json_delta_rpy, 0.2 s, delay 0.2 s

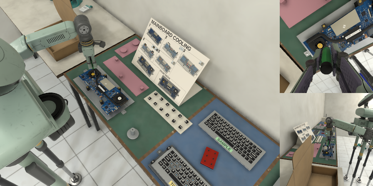R 542 258 145, 0 0 -100, -51 -86 0, 20. Base. Camera 223 -519 974, 38 45 -81, 77 -64 0

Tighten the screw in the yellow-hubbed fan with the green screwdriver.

{"arm": {"position": {"x": -0.6, "y": -0.6, "z": 0.0}, "rotation": {"roll": -0.3, "pitch": 0.1, "yaw": -25.2}, "grip": 0.00}}
